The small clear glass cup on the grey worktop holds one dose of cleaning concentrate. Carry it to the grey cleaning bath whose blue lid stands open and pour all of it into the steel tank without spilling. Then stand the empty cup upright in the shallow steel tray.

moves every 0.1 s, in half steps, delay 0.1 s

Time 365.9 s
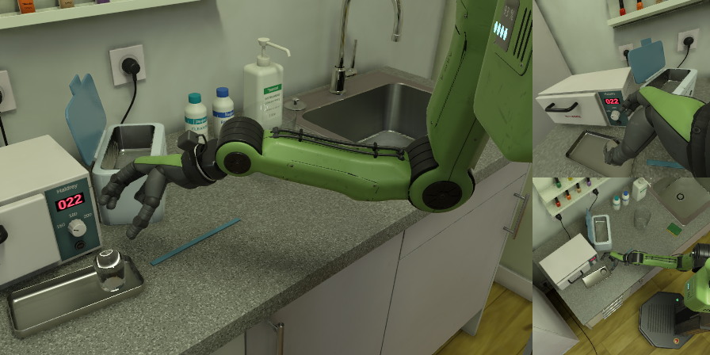C531 R447611411441570460440495580077t515500624i524592625m506592626r490540566e564589408

hold
hold
hold
hold
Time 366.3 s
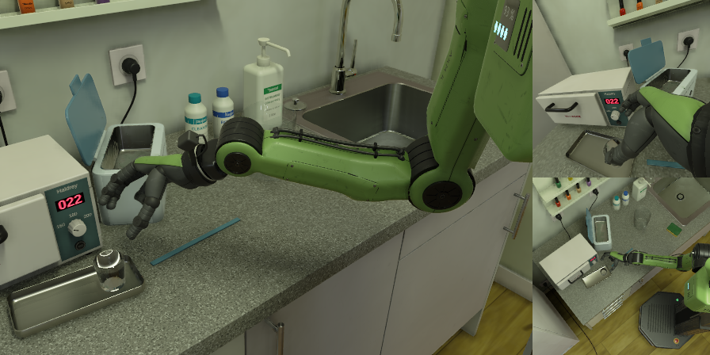C531 R447611411441569459440495580077t515500624i524592625m506592626r490540566e564589408

hold
hold
hold
hold
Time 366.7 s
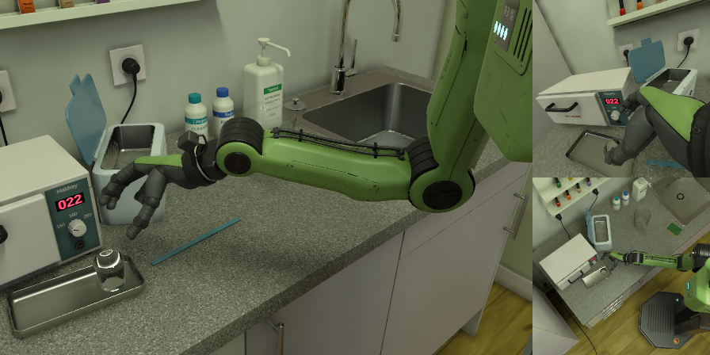C531 R447611411441569459440495580077t515500624i524592625m506592626r490540566e564589408

hold
hold
hold
hold
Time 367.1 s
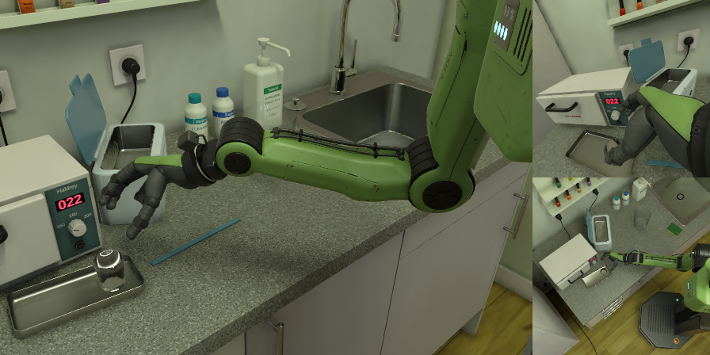C531 R447611411441569459440495580077t515500624i524592625m506592626r490540566e564589408

hold
hold
hold
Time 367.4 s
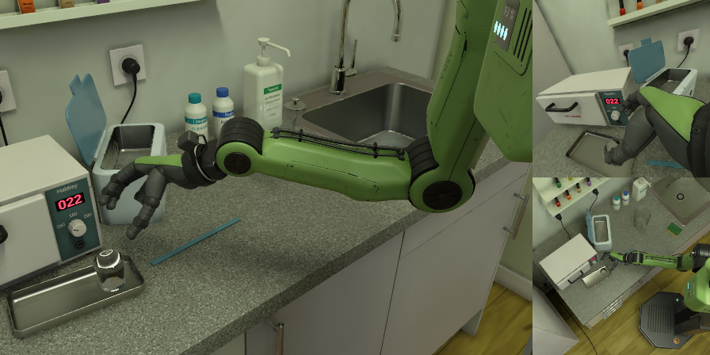C531 R447611411441569459440495580077t515500624i524592625m506592626r490540566e564589408

hold
hold
hold
hold
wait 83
done
